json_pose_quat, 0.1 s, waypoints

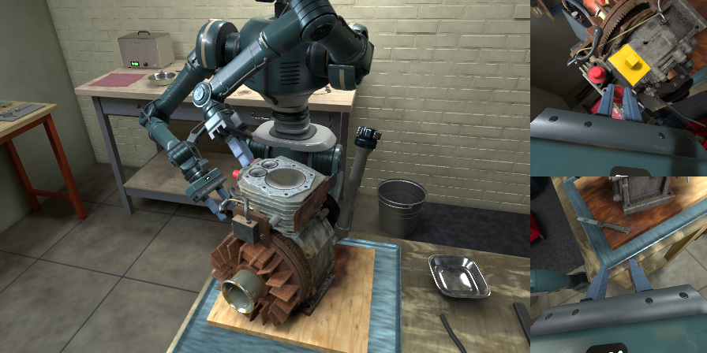R 401 -26 64, 13 72 -68, 98 -19 -1, 38. L 491 105 293, 48 73 -49, -80 14 -58, 16. Base. Camera 1127 458 697, -77 -38 -52, -42 91 -5
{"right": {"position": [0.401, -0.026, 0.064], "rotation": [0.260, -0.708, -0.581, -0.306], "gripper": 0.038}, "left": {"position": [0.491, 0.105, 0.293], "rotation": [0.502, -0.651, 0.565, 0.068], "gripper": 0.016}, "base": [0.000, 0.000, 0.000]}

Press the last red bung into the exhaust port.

{"right": {"position": [0.401, -0.023, 0.064], "rotation": [0.259, -0.708, -0.581, -0.307]}, "left": {"position": [0.496, 0.126, 0.293], "rotation": [0.504, -0.657, 0.556, 0.073], "gripper": 0.000}, "base": [0.000, 0.000, 0.001]}
